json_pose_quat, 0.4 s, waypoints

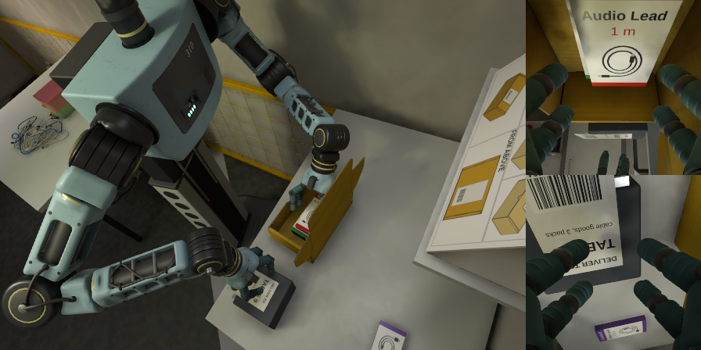R 295 -304 125, 21 8 -98, 34 93 15, 33, tips 18 -25 131, 19 25 131, -19 25 131, -19 -25 131. L 366 -93 81, -19 -55 -81, 94 -33 0, 65, tips 19 41 131, 19 -41 131, -19 -40 131, -19 41 131. Base. Camera 515 -429 854, -34 46 -82, 93 29 -22
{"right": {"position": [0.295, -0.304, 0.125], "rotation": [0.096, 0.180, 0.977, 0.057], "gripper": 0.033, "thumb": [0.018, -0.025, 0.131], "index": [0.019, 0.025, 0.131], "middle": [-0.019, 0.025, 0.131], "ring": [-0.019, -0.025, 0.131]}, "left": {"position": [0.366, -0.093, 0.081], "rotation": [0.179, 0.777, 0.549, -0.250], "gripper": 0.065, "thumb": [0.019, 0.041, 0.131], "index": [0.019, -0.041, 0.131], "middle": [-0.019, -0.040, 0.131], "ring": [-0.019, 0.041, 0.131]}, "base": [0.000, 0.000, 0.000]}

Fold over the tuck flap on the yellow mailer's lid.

{"right": {"rotation": [0.098, 0.177, 0.977, 0.060], "gripper": 0.034, "index": [0.019, 0.025, 0.132], "ring": [-0.019, -0.025, 0.132]}, "left": {"position": [0.379, -0.043, 0.119], "rotation": [0.137, 0.622, 0.739, -0.220], "gripper": 0.044, "thumb": [0.019, 0.029, 0.131], "index": [0.019, -0.028, 0.131], "middle": [-0.019, -0.027, 0.130], "ring": [-0.019, 0.028, 0.131]}}
